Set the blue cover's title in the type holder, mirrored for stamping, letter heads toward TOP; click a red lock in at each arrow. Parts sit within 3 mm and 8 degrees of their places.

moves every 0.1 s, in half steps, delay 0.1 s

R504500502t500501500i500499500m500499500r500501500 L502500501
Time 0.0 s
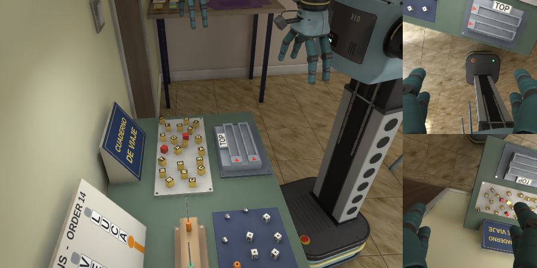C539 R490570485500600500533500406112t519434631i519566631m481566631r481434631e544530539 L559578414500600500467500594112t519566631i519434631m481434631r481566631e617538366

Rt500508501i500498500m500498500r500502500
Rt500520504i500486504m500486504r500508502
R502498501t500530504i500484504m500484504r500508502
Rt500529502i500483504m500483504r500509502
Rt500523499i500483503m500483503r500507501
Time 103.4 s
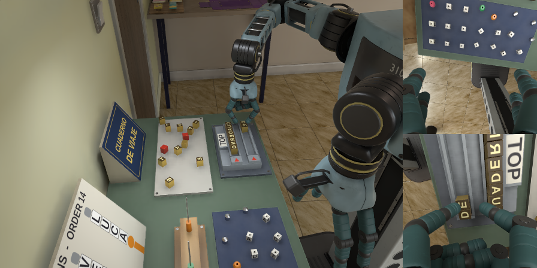C539 R526637445500600498401500517023t519481631i519520631m481481581r481512605e562570511 L549601317500600500478500597112t519566631i519434631m481434631r481566631e608554269

R400500458492634506500e431476458
R395502454493636508500e426476449
R394506450495638511500e424482440
R391520446496636513500e417492423
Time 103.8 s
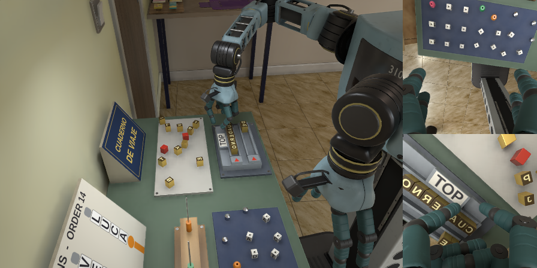C539 R508638438495600496443500582023t519481631i519520631m481481581r481512605e549566502 L549602317500600500478500597112t519566631i519434631m481434631r481566631e608555269

R393536447498628514500e419498415
R415544458498602512500
R442540472500570508500
R470524487500536506500
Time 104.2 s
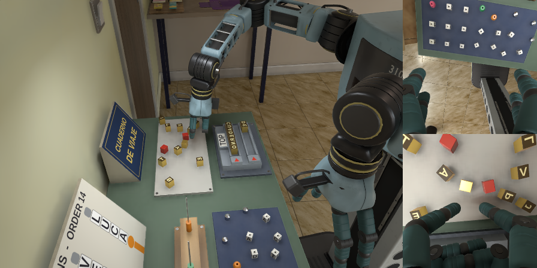C539 R490644430488599502511499599023t519481631i519520631m481481581r481512605e537567489 L549602317500600500478500597112t519566631i519434631m481434631r481566631e608555269

hold
R500502500
R502500501499500502500
hold
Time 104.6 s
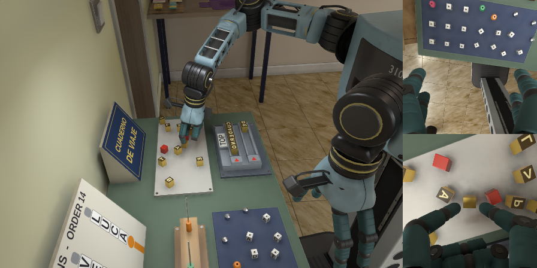C539 R488646429487599503522500598023t519481631i519520631m481481581r481512605e536567487 L549602317500600500478500597112t519566631i519434631m481434631r481566631e608555269

R502502501
R502512501500502500500
R501522502500504500500
R502526501500504500500
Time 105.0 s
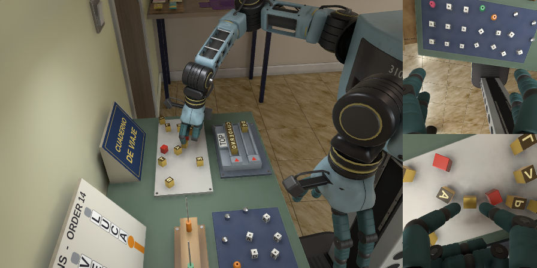C539 R488647429487599503522500598023t519481631i519520631m481481581r481512605e535568487 L549602317500600500478500597112t519566631i519434631m481434631r481566631e608555269

R502524501
R502514501
R502506501
hold
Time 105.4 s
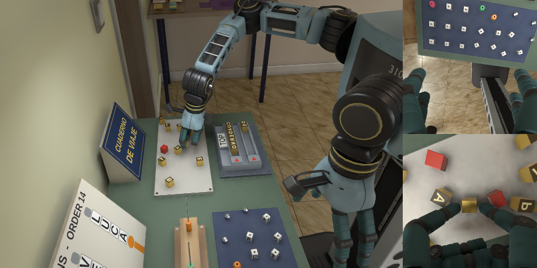C539 R488651429487599504524500597023t519481631i519520631m481481581r481512605e535569486 L549602317500600500478500597112t519566631i519434631m481434631r481566631e608555269

hold
Rt500504500i500496500
hold
Ri500496500
hold
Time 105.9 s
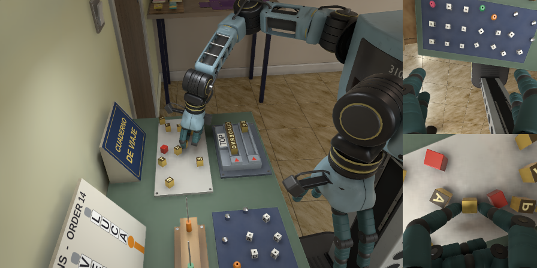C539 R488651429487599504524500597017t519484631i519517631m481481581r481512605e535569486 L549602317500600500478500597112t519566631i519434631m481434631r481566631e608555269

Rt500503500i500496499
Ri500495499
Rt500504500i500493499
Ri500492498
Rt500505499i500491498
Ri500491497
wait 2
R504490501500502500500
R510476501500508500500
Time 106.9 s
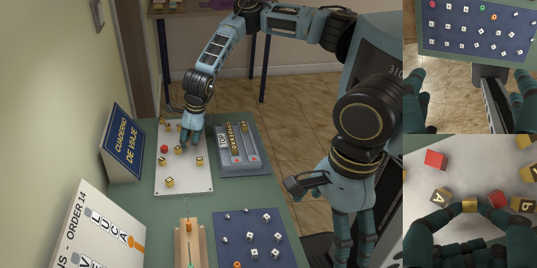C539 R488651429487599504524500597015t519485632i519516632m481481581r481512605e535569487 L549602317500600500478500597112t519566631i519434631m481434631r481566631e608555269

R537456503500528500500
R568444504500550500500
R601442505500574500500e524474530
R619448506500590500500
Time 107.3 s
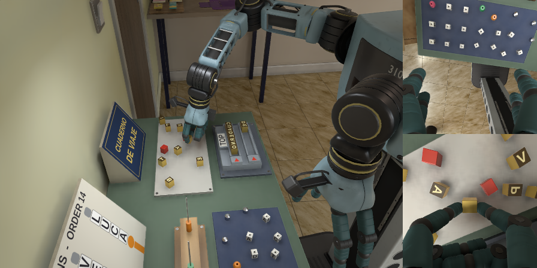C539 R495644429487599506542500591015t519484632i519516632m481481581r481512605e538566491 L549602317500600500478500597112t519566631i519434631m481434631r481566631e608555269

R627466509500600500500
R628482511501604498500
R625496514501602498500
R617502514501598498500
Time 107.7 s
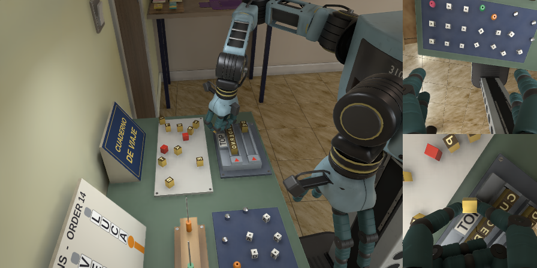C539 R516638430492599511585501552015t519484632i519516632m481481581r481512605e543565496 L549602317500600500478500597112t519566631i519434631m481434631r481566631e608555269

R592504513501576498500
R564504511501554498500e508504507
R536504506e505498506
R516502503501512498500
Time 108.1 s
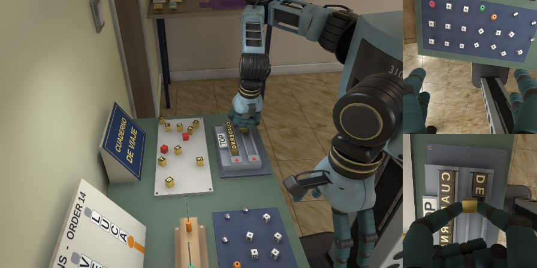C539 R531638433497599514599501512015t519484632i519516632m481481581r481512605e545566499 L549602317500600500478500597112t519566631i519434631m481434631r481566631e608555269

hold
hold
hold
R502504501498500499500
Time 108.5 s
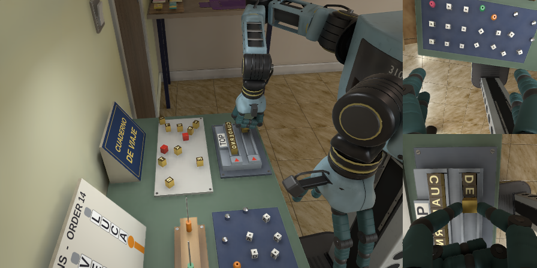C539 R532639433498599514600500509015t519484632i519516632m481481581r481512605e545566499 L549602317500600500478500597112t519566631i519434631m481434631r481566631e608555269

R501512502496502499500
R501520504
R501524504
R501524502
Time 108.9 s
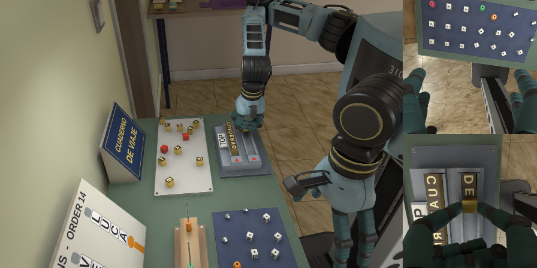C539 R532642433499599512600500508015t519484632i519516632m481481581r481512605e545568499 L549602317500600500478500597112t519566631i519434631m481434631r481566631e608555269

R502520501
hold
R501504502
hold
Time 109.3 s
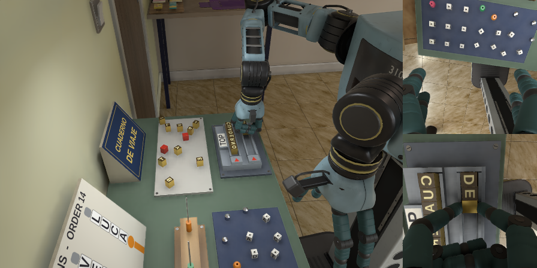C539 R532644433499599512600500508015t519484632i519516632m481481581r481512605e545568499 L549602317500600500478500597112t519566631i519434631m481434631r481566631e608555269

hold
hold
Rt500491499i500505500
Rt500486499i500508500
R502500501t500486498i500509499
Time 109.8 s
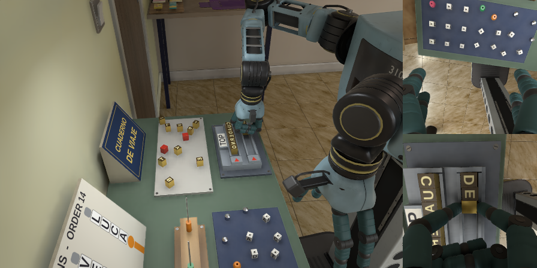C539 R532644433499599512600500508025t518477631i519519632m481481581r481512605e545569499 L549602317500600500478500597112t519566631i519434631m481434631r481566631e608555269

Rt500496500i500504500
Rt500505500i500499500
Rt500508501i500497500
Rt500507500i500497500
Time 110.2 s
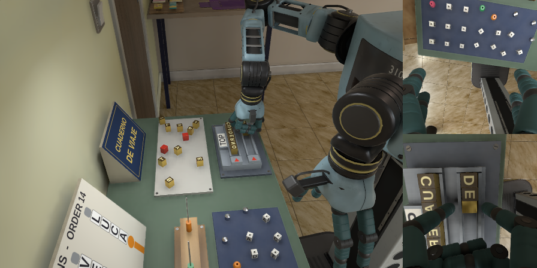C539 R532645433499599512600500508029t518476631i519522631m481481581r481512605e545569499 L549602317500600500478500597112t519566631i519434631m481434631r481566631e608555269

hold
hold
hold
R502490501
R499478502
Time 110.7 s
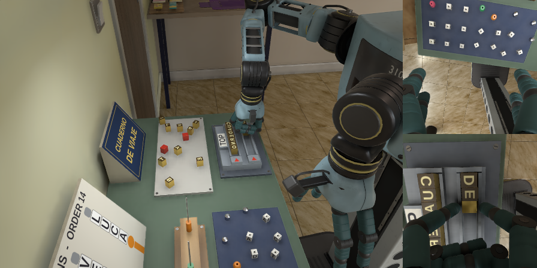C539 R532644433499599512600500508024t518480631i519520631m481481581r481512605e545568499 L549602317500600500478500597112t519566631i519434631m481434631r481566631e608555269

R488466505498498499500
R470462510498496499500
R436470518496494501500
R401480525494492500500
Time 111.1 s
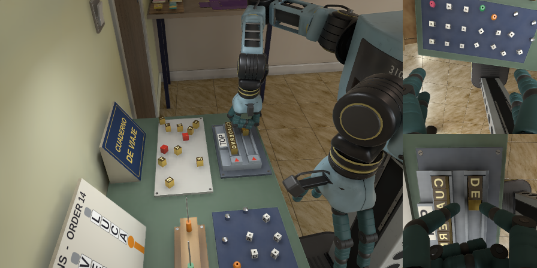C539 R527638434499599511599500510024t518480631i519520631m481481581r481512605e547567501 L549602317500600500478500597112t519566631i519434631m481434631r481566631e608555269

R378490532492490500500e499494498
R369496534492488500500e490492491
R364500535492488500500
R364504535492488500500
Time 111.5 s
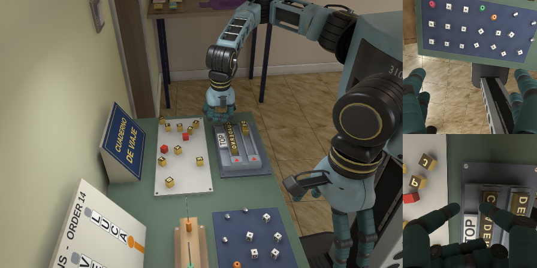C539 R505637440500600506599499516024t518480631i519520631m481481581r481512605e546566499 L549602317500600500478500597112t519566631i519434631m481434631r481566631e608555269

R366516535491488502500
R373530533493490502500
R400538527495492503500
R432536517497494503500
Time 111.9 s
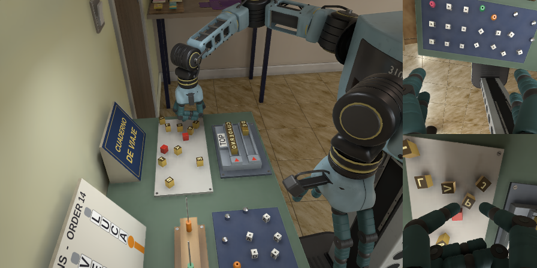C539 R483642445501600501597498522024t518480631i519520631m481481581r481512605e539568493 L549602317500600500478500597112t519566631i519434631m481434631r481566631e608555269

R466524509
hold
R499502502499500502500
hold
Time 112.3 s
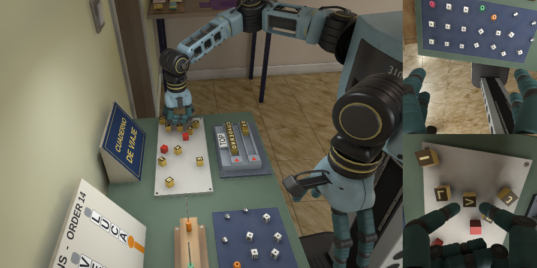C539 R478645446500600500597500524024t518480631i519520631m481481581r481512605e538570491 L549602317500600500478500597112t519566631i519434631m481434631r481566631e608555269

hold
R502510501
R502522499
R504528499
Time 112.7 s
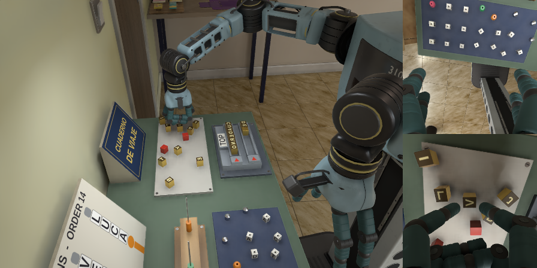C539 R478646446500600500597500524024t518480631i519520631m481481581r481512605e538570490 L549602317500600500478500597112t519566631i519434631m481434631r481566631e608555269

R504524501
R502514501
hold
hold
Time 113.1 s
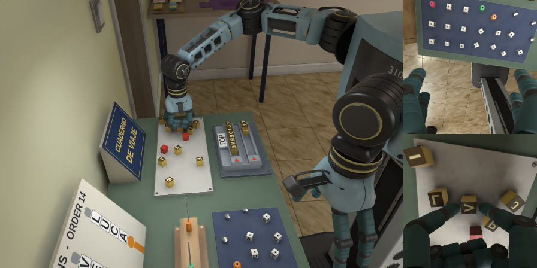C539 R478650446500600500597500524024t518480631i519520631m481481581r481512605e537571490 L549602317500600500478500597112t519566631i519434631m481434631r481566631e608555269

hold
Rt500505500i500496500
hold
Ri500496500
hold
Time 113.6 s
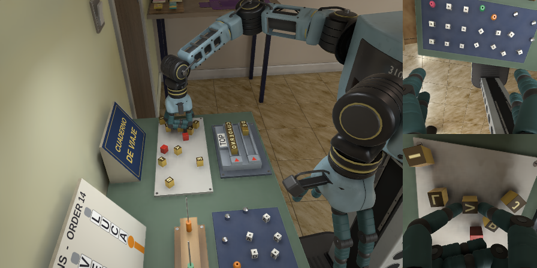C539 R478650446500600500597500524017t518484631i519517632m481481581r481512605e537572490 L549602317500600500478500597112t519566631i519434631m481434631r481566631e608555269

Rt500502500i500496499
Rt500503499i500494498
Rt500504499i500493497
Ri500492497
Rt501504499i500492497
Rt501505498i500491497
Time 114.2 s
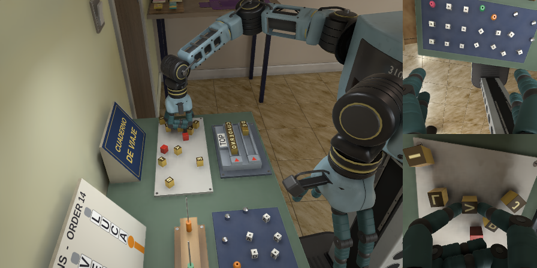C539 R478650446500600500597500524015t519484631i519516631m481481581r481512605e537572490 L549602317500600500478500597112t519566631i519434631m481434631r481566631e608555269

hold
hold
R502488501
R504476499
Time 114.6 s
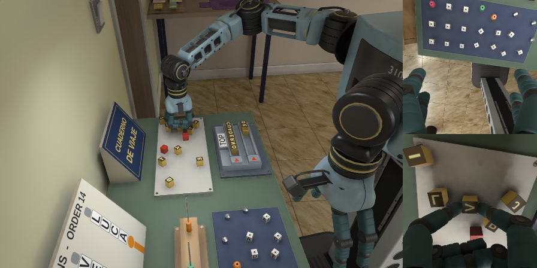C539 R478649446500600500597500524015t519484631i519516631m481481581r481512605e537571490 L549602317500600500478500597112t519566631i519434631m481434631r481566631e608555269

R516456496500502500500
R534444489500504500500e517472520
R569440479500506500500
R604448466500508500500
